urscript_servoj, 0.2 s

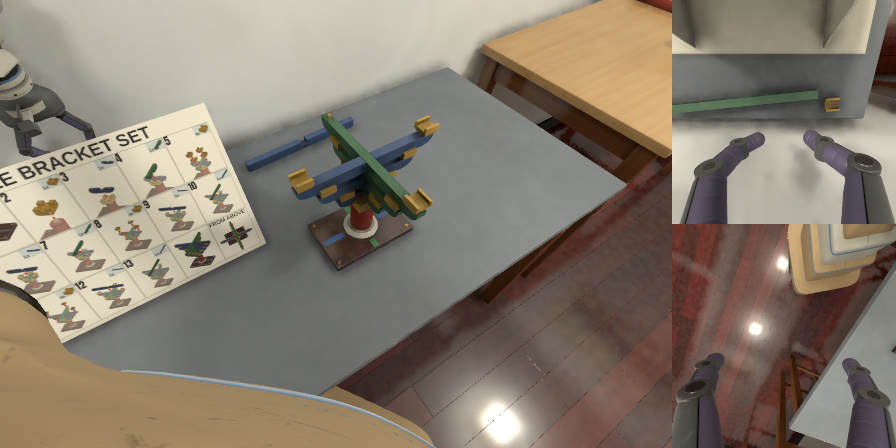R joints 144 49 -126 114 -84 32 68, 339 -363 319, 0 0 -100, 21 98 0, 126, tips 0 -74 146, 0 74 147. L joints 107 61 -140 35 -70 32 35, 333 704 157, 3 5 -100, -84 54 0, 42, tips 0 29 146, 0 -29 147. Torso joints 506. Base. Head 23 54. Camera 88 30 605, 53 22 -82, 39 -92 0
servoj([2.5203, 0.8539, -2.2027, 1.9812, -1.4658, 0.5631, 1.1809]) # right
rq_move(0) # right
set_thumb([0.000, -0.074, 0.146]) # right
set_index([0.000, 0.074, 0.147]) # right
servoj([1.8711, 1.0628, -2.4520, 0.6158, -1.2264, 0.5584, 0.6081]) # left
rq_move(171) # left
set_thumb([0.000, 0.029, 0.146]) # left
set_index([0.000, -0.029, 0.147]) # left
set_torso([0.506])
set_base([0.000, 0.000, 0.0000])
set_head([0.3984, 0.9509])

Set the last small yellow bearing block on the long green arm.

servoj([2.5247, 0.8496, -2.2025, 1.9743, -1.4707, 0.5691, 1.1753]) # right
servoj([1.7873, 1.2064, -2.2966, 0.6396, -1.1831, 0.4201, 0.5421]) # left
rq_move(170) # left
set_torso([0.504])
set_base([0.000, 0.000, -0.0003])
